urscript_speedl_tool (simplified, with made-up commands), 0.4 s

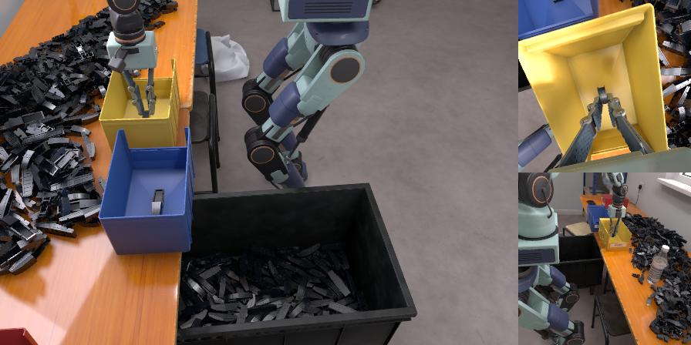R -264 662 830, 0 100 0, -100 0 -9, 13. Camera 1431, 1 73 68, 100 -2 0

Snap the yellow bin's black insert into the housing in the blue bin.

speedl(in_tool([0.093, -0.021, -0.196, 0.00, 0.00, 0.00]), a=5)
rq_move(255)
